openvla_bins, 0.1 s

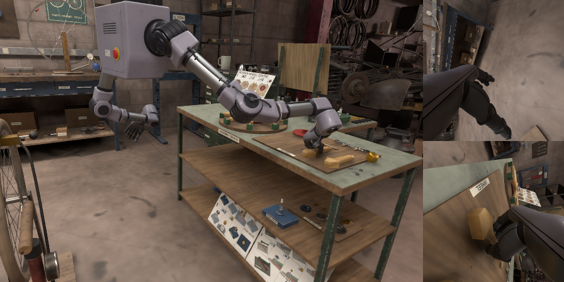R 459 41 1159, 49 67 56, -51 -30 81, 19, tips 15 30 124, 22 64 125, 5 64 125, -11 40 60, -27 37 55. L -488 -11 1671, -44 90 -4, 48 19 -86, 96, tips 15 12 123, 26 -105 124, 5 -106 125, -16 -106 122, -40 -102 103. Base. Camera 1232, 4 -94 -33

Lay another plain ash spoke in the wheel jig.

128 127 128 128 128 128 13 128 128 128 128 128 128 128 128 128 128 129 127 128 129 126 128 128 128 128 128 128 255 128 128 128 128 128 128 128 128 128 128 128 128 128 128 128 128 128 128
